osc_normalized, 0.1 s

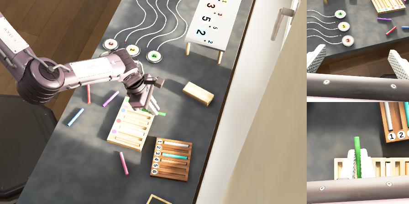R 506 -451 815, 35 -30 -89, -65 -76 0, 9. L 402 51 990, 34 -71 -62, -90 -43 -1, 110. Camera 86 -1178 2135, 27 48 -83, 89 -45 3

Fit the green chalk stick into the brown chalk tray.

[0.012, -0.128, 0.027, 0.001, -0.001, 0.016, 0.87, 0.000, 0.000, 0.000, 0.000, 0.000, 0.000, -1.00]
